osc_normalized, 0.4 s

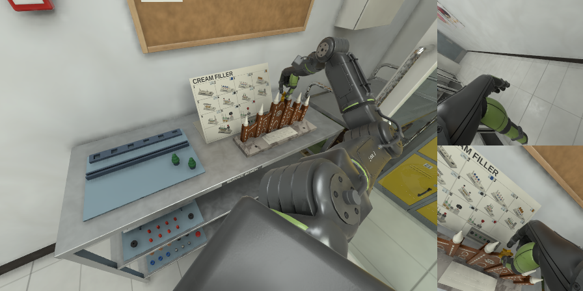R 243 -745 225, 5 -2 -100, 87 -49 5, 9, tips 15 29 125, 15 64 125, 7 43 73, -10 40 66, -22 40 59. L 268 482 256, 1 1 -100, -85 -53 -1, 96, tips 15 12 123, 21 -106 124, 4 -106 125, -13 -107 122, -28 -104 102. Base. Head -52 46. Camera 69 -65 565, 43 -55 -72, -79 -61 0

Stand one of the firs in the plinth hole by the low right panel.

[-0.008, 0.004, 0.132, 0.000, 0.000, 0.000, 0.82, 0.000, 0.000, 0.000, 0.000, 0.000, 0.000, 0.000, 0.000, 0.000, 0.000, 0.000, 0.000, 0.005, -0.006, 0.006, 0.000, 0.000, 0.000, 0.000, 0.000, 0.000, -1.00, 0.000, 0.000, 0.000, 0.000, 0.000, 0.000, 0.000, 0.000, 0.000, 0.000, 0.000, 0.000, 0.000, 0.000, 0.000, 0.000, 0.000, 0.000, 0.000, 0.000]
